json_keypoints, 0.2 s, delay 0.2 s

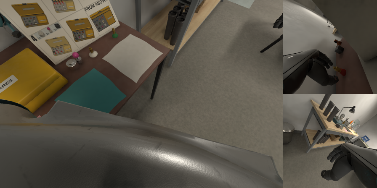R 619 -391 182, 0 0 -100, 99 13 0, 40, tips 15 19 124, 21 74 125, 4 74 125. L 561 707 57, 41 22 -88, -91 16 -38, 38, tips 15 -21 125, 21 -74 126, 4 -73 126. Base. Head 14 69. Camera 144 14 462, 35 9 -93, 25 -97 0
{"right": {"points": [619.0, -391.1, 302.3, 589.0, -395.1, 182.4, 648.6, -387.1, 182.3], "thumb": [15.2, 19.1, 124.0], "index": [21.1, 74.0, 125.4], "middle": [4.2, 74.4, 125.1]}, "left": {"points": [512.1, 680.5, 163.2, 535.0, 712.1, 46.1, 587.6, 702.6, 68.1], "thumb": [15.1, -20.7, 124.7], "index": [21.4, -73.6, 125.8], "middle": [4.2, -73.4, 125.7]}, "base": [0.0, 0.0, 0.000], "head": [0.251, 1.200]}

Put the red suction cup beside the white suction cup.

{"right": {"points": [618.8, -391.1, 302.3, 588.6, -395.1, 182.3, 648.5, -387.1, 182.2], "thumb": [14.8, 18.9, 123.9], "index": [21.0, 74.6, 125.3], "middle": [4.2, 73.5, 125.1]}, "left": {"points": [521.0, 675.7, 160.5, 544.2, 707.1, 43.5, 596.4, 697.7, 65.4], "thumb": [15.2, -20.5, 124.7], "middle": [4.3, -73.5, 125.6]}}
